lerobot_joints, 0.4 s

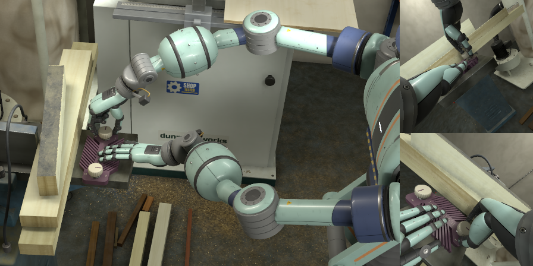R joints 85 29 -101 54 -99 40 -159, 760 -240 893, 1 0 -100, 98 18 1, 21, tips 15 21 124, 15 71 125, 6 43 74, -10 40 66. L joints 67 -9 -94 54 14 -55 81, 665 -161 826, 30 -5 -95, -94 16 -31, 30, tips 55 -104 75, 26 -144 97, 4 -154 101, -18 -144 97. Torso joints 411. Camera 478 1079 2108, 1 -74 -67, -100 -7 6
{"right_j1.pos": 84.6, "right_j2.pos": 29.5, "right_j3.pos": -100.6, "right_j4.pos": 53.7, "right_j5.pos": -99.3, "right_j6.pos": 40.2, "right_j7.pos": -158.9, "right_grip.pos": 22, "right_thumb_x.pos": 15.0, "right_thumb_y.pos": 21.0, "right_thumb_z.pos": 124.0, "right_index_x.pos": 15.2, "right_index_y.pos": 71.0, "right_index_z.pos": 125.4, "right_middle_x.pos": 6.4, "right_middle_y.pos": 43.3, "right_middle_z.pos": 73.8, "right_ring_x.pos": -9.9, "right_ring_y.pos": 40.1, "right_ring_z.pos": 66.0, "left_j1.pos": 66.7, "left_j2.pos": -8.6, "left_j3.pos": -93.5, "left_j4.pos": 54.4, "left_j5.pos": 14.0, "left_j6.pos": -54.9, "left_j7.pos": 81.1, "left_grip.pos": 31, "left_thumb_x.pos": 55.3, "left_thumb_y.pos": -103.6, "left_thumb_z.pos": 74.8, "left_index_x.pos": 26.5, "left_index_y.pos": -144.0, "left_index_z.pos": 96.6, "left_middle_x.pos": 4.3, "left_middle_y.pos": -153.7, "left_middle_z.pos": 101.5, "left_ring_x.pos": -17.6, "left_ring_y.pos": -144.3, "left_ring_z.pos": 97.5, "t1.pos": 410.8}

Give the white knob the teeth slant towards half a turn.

{"right_j1.pos": 84.4, "right_j2.pos": 29.0, "right_j3.pos": -100.3, "right_j4.pos": 52.7, "right_j5.pos": -98.8, "right_j6.pos": 40.1, "right_j7.pos": -159.8, "right_grip.pos": 4, "right_thumb_x.pos": 15.9, "right_thumb_y.pos": 36.6, "right_thumb_z.pos": 121.2, "right_index_x.pos": 17.2, "right_index_y.pos": 54.3, "right_index_z.pos": 121.5, "right_middle_x.pos": 6.4, "right_middle_y.pos": 43.3, "right_middle_z.pos": 70.8, "right_ring_x.pos": -9.9, "right_ring_y.pos": 40.1, "right_ring_z.pos": 63.0, "left_j1.pos": 66.4, "left_j2.pos": -9.7, "left_j3.pos": -93.0, "left_j4.pos": 51.2, "left_j5.pos": 18.9, "left_j6.pos": -53.9, "left_j7.pos": 77.3, "left_grip.pos": 15, "left_thumb_x.pos": 55.3, "left_thumb_y.pos": -103.6, "left_thumb_z.pos": 74.7, "left_index_x.pos": 25.8, "left_index_y.pos": -142.6, "left_index_z.pos": 98.3, "left_middle_x.pos": 5.3, "left_middle_y.pos": -127.7, "left_middle_z.pos": 122.5, "left_ring_x.pos": -17.6, "left_ring_y.pos": -142.3, "left_ring_z.pos": 100.5, "t1.pos": 410.5}
